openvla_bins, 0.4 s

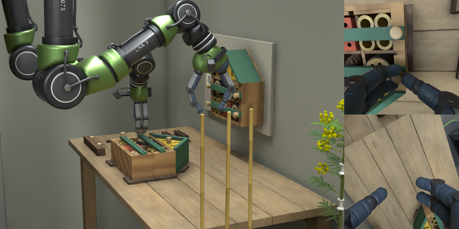R 96 -22 1442, 1 98 22, -100 2 -5, 40, tips 0 -29 145, 12 28 146, -12 28 147. L -105 44 1856, 4 99 12, -26 -11 96, 0, tips 0 7 143, 12 -9 145, -12 -11 146. Base. Camera 555, -1 -98 -22

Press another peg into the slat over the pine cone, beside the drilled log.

128 128 128 128 128 128 81 128 128 128 128 128 128 128 128 128 128 130 128 128 128 128 0 128 133 131 128 124 130 128 124 131 128 128 128
